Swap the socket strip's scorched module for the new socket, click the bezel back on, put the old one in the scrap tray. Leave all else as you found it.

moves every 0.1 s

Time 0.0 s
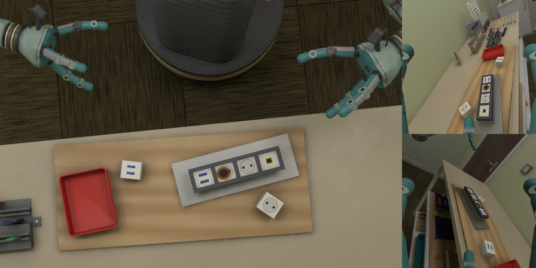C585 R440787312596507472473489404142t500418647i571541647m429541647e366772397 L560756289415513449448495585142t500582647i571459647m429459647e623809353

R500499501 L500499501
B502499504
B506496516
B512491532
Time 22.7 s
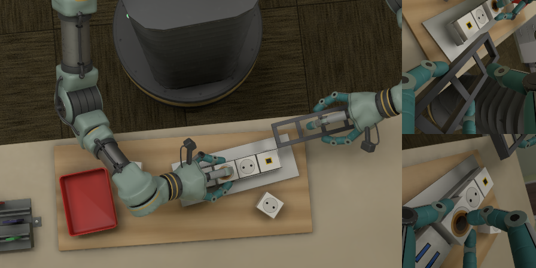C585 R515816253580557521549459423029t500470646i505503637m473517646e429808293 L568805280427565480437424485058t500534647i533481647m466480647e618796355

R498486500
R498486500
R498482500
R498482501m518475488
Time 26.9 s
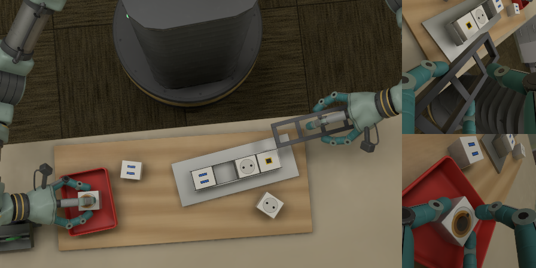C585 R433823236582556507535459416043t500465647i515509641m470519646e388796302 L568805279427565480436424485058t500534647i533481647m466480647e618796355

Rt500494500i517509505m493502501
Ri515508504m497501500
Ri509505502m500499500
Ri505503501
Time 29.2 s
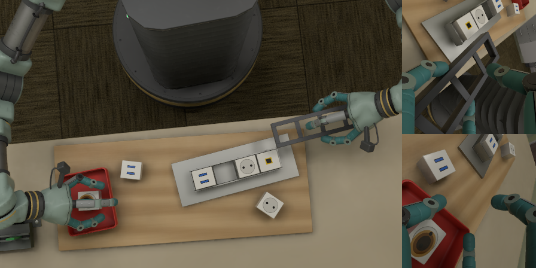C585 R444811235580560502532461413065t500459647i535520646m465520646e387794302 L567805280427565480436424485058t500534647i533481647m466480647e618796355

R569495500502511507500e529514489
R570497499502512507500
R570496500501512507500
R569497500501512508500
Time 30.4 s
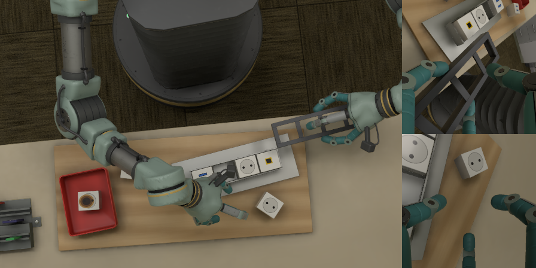C585 R515810232555581479502473404065t500459647i535520646m465520646e433794284 L568805280427565480436424485058t500534647i533481647m466480647e618796355

R568498500501512508500
R566499500501511507500
R555506500501510506500
R541513500501507504500
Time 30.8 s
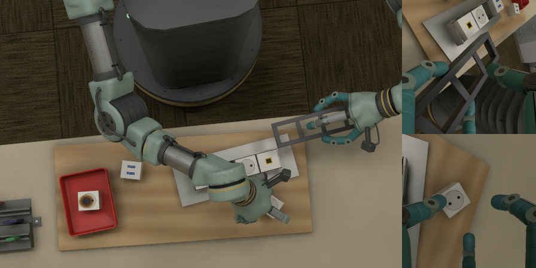C585 R540812231543586474490475404065t500459647i535520646m465520646e457786283 L568805280427565480437424485058t500534647i533481647m466480647e618796355

R523513501500504503500
hold
hold
hold
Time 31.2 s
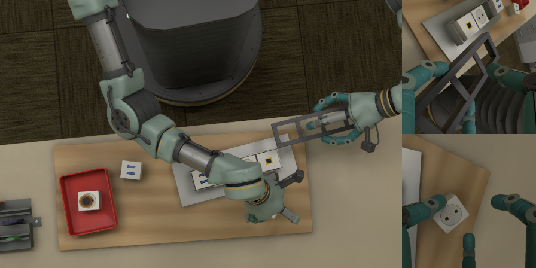C585 R544815231541587472488475404065t500459647i535520646m465520646e464785284 L568805280427565480436424485058t500534647i533481647m466480647e618796355

hold
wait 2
R498499501
R497499501
hold
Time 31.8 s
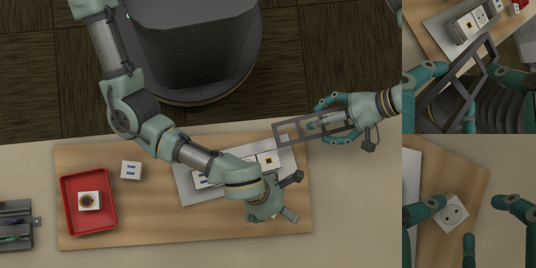C585 R544815231541587472488475404065t500459647i535520646m465520646e463785284 L568805280427565480437424485058t500534647i533481647m466480647e618796355

R498498501
hold
hold
R499508501500501499500
R499517501
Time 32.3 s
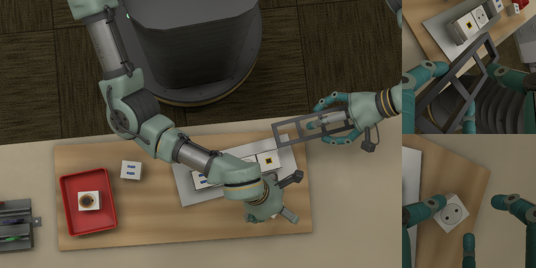C585 R544815231541587472488475404065t500459647i535520646m465520646e463785284 L568805280427565480437424485058t500534647i533481647m466480647e618796355

R499525502
R499523501
R499516502
R499507501
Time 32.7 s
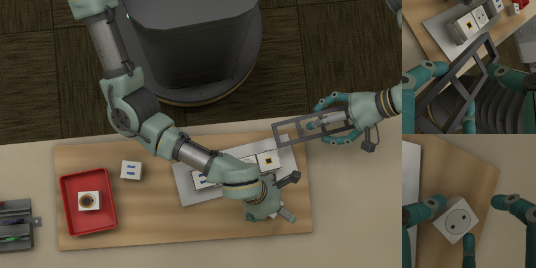C585 R544823231542587472487475404065t500459647i535520646m465520646e463790286 L568805280427565480437424485058t500534647i533481647m466480647e618796355

hold
hold
hold
Rt500504500i497498500m503498500
Rt500505500i496498500m504498500
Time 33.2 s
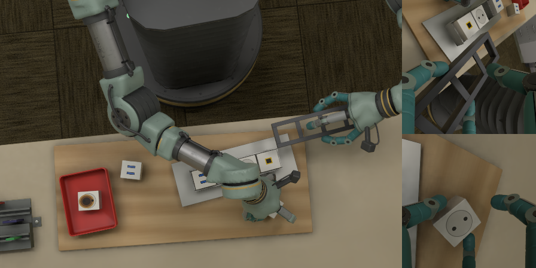C585 R544824231542587472487475404063t500461647i534519646m466520646e463790286 L568805280427565480437424485058t500534647i533481647m466480647e618796355

Rt500505500m504498500
Rt500505500i496498500m504498500
Rt500505500i496498500m504498500
Ri496498500m504498500
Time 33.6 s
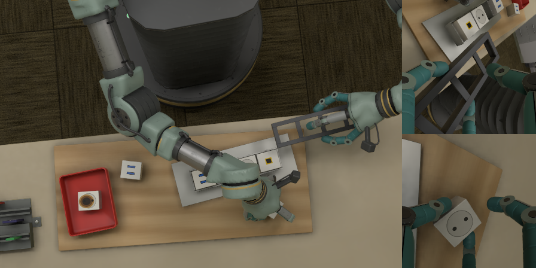C585 R544824231542587472487475404052t500467647i529517646m470518647e463790286 L568805280427565480437424485058t500534647i533481647m466480647e618796355

Rt500506498i493496498m507496498
Rt500513495i484491494m517490494
Rt500519493i479488491m523486490
Rt500515495i486492494m518486492
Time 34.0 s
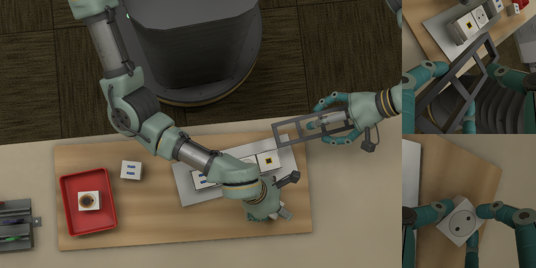C585 R544824231542587472487475404037t500470646i516509642m476520645e463790286 L568805280427565480437424485058t500534647i533481647m466480647e618796355

Rt500513496i496498499m511484494
Rt500509498i504502502m505485497
Rt500506498i507504503m501486498
Rt500505499i508504504m500489499
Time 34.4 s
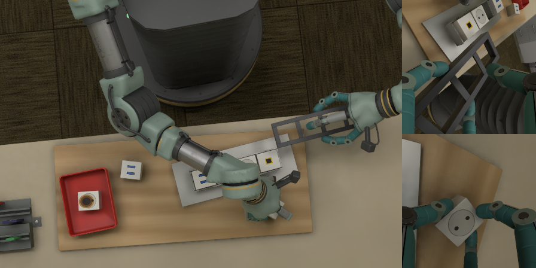C585 R544824231542587472487475404040t500468646i517510643m474518646e463790286 L568805280427565480437424485058t500534647i533481647m466480647e618796355

R499496502t500504499i508504503m500493499
R499484502t500504499i506503502m501495499
R498470502t500503499i505503501m502497499
R495456503500497500500m502497499
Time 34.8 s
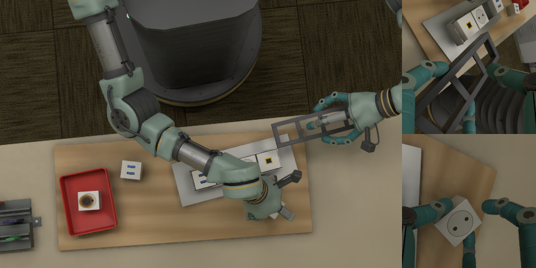C585 R544819231542586472487475404047t500468647i524514645m471517647e463788285 L568805280427565480437424485058t500534647i533481647m466480647e618796355

R491451506500493500500i501501500m503496499
R484461512500487500500t500506499i497498500m507494498
R478477517500482500500t500510497i492496497m512492496
R473491520500478500500i492495497m512491496
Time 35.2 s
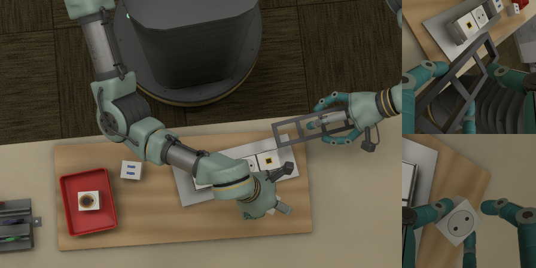C585 R540807234545586477500475403044t500469647i523513645m472518647e458783282 L568805280427565480437424485058t500534647i533481647m466480647e618796355

R472496521500477500500t500508498i497498499m508492497
R472498521501476500500t500505499i502501501m504491498
R473498521501476500500t500504499i505503502m502493499
R473498521501476500500t500503499i505503502m501494499
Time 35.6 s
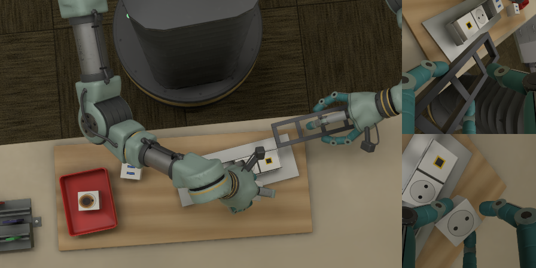C585 R530807243550586493530475408044t500468647i521512644m472518647e448786281 L568805280427565480437424485058t500534647i533481647m466480647e618796355

R473498521500476500500t500503499i505503501m501495499
R473498521500477500500i504502501m502496499
R474499520500477500500t500502499i503502501m502497499e484503501
R477504518501479500500t500503499i501501500m503497499e487505502
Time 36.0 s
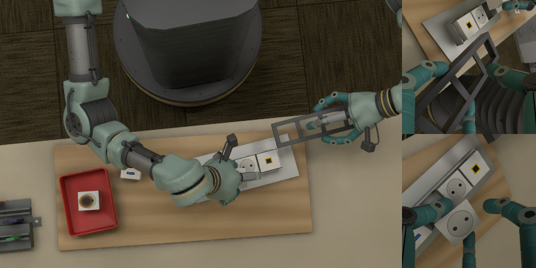C585 R521807250550586506554475420048t500468647i526515646m470517647e440787281 L568805280427565480437424485058t500534647i533481647m466480647e618796355

R480510515501483500500t500505499i498499500m506495498e491509504
R487509510500489500500t500508498i494497498m509493497
R493505505t500509497i492496497m511492496
Rt500508498i495497498m509492497
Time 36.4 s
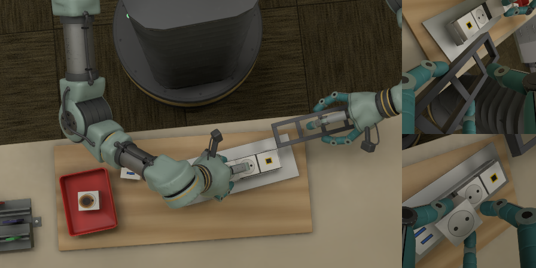C585 R518810253549586513564475427042t500469646i520512644m473518646e437789282 L568805280427565480437424485058t500534647i533481647m466480647e618796355

Rt500505499i500500501m505493498
Rt500504499i504502502m503493499
R499499501t500503499i505503502m501494499
R498502501501502502500t500502499i505503501m501495499
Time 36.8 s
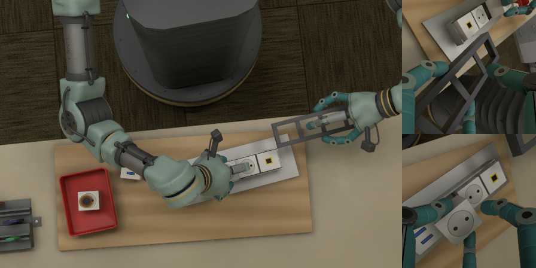C585 R518810253549586513564475427045t500468647i523513645m471517647e437789282 L568805280427565480437424485058t500534647i533481647m466480647e618796355

R498505502501503504500m501496500
R498507501i503502501m502497500
R498508501t500505499i499499500m505496499
R499509501t500507498i495497498m510493496
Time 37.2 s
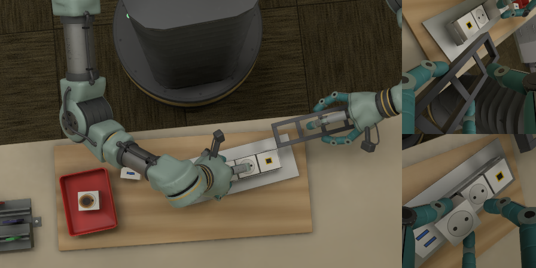C585 R517813253546588513563478425047t500468646i525515646m470517647e437789282 L568805280427565480437424485058t500534647i533481647m466480647e618796355

R499510501
R499510501t500506499i497498499m507494497
R498509501t500504499i501501501m504494499
R499506501i503502501m502494499
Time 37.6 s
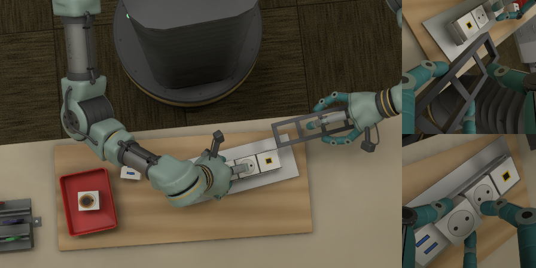C585 R517817253546588513563478425044t500468647i522513645m473518646e437792283 L568805280427565480437424485058t500534647i533481647m466480647e618796355

R499502501t500503499i504502501m501495499
Rm501495500
Rt500502500i503501501m501496500
Rt500504499i499500500m503494499
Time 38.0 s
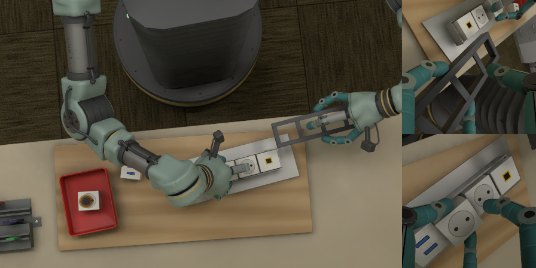C585 R517817253546588512563478425046t500469647i525514646m472518646e437792284 L568805280427565480437424485058t500534647i533481647m466480647e618796355

Ri498499500
Rt500501500i499499500m501498500
Rt500499500i501500500m499501500
Rt500497500i503502500m498501500
Rt500496500i504503500m496501500
Rt500495500i505503500m496502500
